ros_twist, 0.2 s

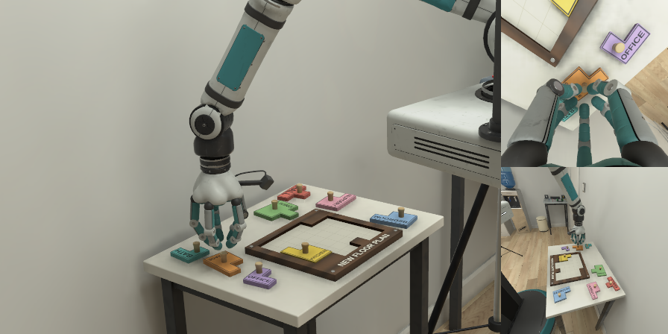R 520 322 61, 0 0 -100, 7 100 0, 25, tips 0 -20 146, 20 -7 146, 12 16 146, -12 17 146, -20 -6 147. Base. Camera -769 1166 752, 77 -55 -33, -60 -80 -6

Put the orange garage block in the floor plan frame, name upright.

twist: {linear: {x: 0.000, y: 0.000, z: -0.090}, angular: {x: 0.00, y: 0.00, z: 0.00}}
gripper: {position: 0.022}
thumb: {thumb_x: 0.000, thumb_y: 0.013, thumb_z: 0.000}
index: {index_x: -0.006, index_y: 0.005, index_z: 0.000}
middle: {middle_x: -0.006, middle_y: -0.005, middle_z: 0.000}
ring: {ring_x: 0.006, ring_y: -0.005, ring_z: 0.000}
little: {little_x: 0.011, little_y: 0.000, little_z: 0.000}
cmd_vel: {linear: {x: 0.000, y: 0.000}, angular: {z: 0.00}}
